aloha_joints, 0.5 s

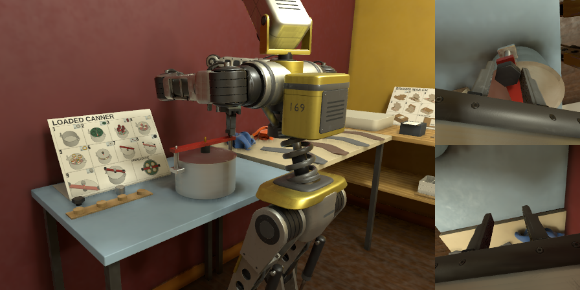R joints 97 30 -92 62 -85 95 -57, 568 -213 258, 0 0 -100, 100 0 0, 48. L joints 86 -3 -85 91 86 -95 -27, 348 -98 204, 0 0 -100, -86 51 0, 42. Torso joints 434. Base. Camera -543 821 469, 70 -67 -24, -69 -73 0
[1.505, -0.044, -1.491, 1.592, 1.506, -1.658, -0.471, 0.38, 1.699, 0.518, -1.601, 1.090, -1.488, 1.651, -0.997, 0.44, 0.434, 0.000, 0.000, 0.000]

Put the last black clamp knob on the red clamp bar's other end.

[1.515, -0.043, -1.478, 1.595, 1.517, -1.669, -0.469, 0.46, 1.699, 0.518, -1.601, 1.090, -1.488, 1.650, -0.997, 0.44, 0.434, 0.000, 0.000, 0.000]
